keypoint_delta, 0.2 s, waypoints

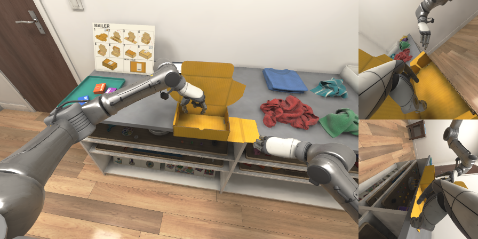R 347 560 392, 9 71 70, -98 -6 18, 24, tips 14 22 134, 16 78 135, 7 47 80, -11 43 71. L 65 499 530, 5 99 11, -99 4 10, 35, tips 13 -16 134, 16 -86 135, 7 -47 80, -11 -44 71. Base. Head 9 46. Camera 590, 0 72 69, 100 0 0

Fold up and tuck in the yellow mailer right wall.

R504554484497472525512476520t500502500i500499500m500500501r501500500 L496546505504502497512498495t500501500i500499500m500500500r500500500 B500500500
